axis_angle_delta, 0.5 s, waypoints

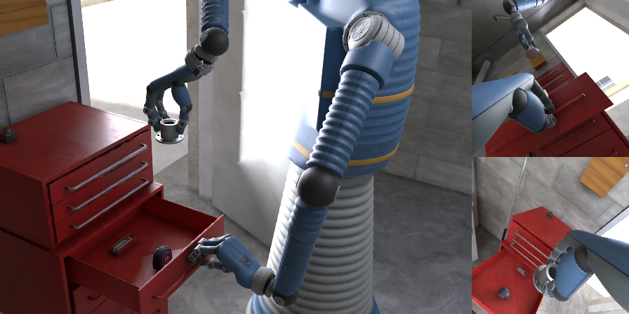R 610 148 482, 0 0 -100, 87 -50 0, 48, tips 27 37 198, 37 110 199, 7 111 200, -22 105 194. L 508 260 43, 68 -54 -50, -39 31 -87, 0, tips 26 -63 197, 37 -88 199, 7 -89 199, -22 -92 193. Camera 649 1714 1173, -14 -88 -46, -99 15 3

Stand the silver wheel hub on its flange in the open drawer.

right position: -0.6 -1.2 -9.1; rotation: -0.82 0.56 -0.12 0.1; gripper: 3.3; thumb: 0.2 2.2 -0.5; index: -0.1 -1.3 -0.3; middle: 0.0 -0.8 -0.2; ring: 0.0 0.0 0.0
left position: -0.1 0.0 0.2; rotation: -0.76 0.55 0.34 0.2; gripper: 0.7; thumb: 0.0 0.4 0.1; index: 0.0 -0.5 0.0; middle: 0.0 -0.4 0.0; ring: 0.0 -0.4 0.0
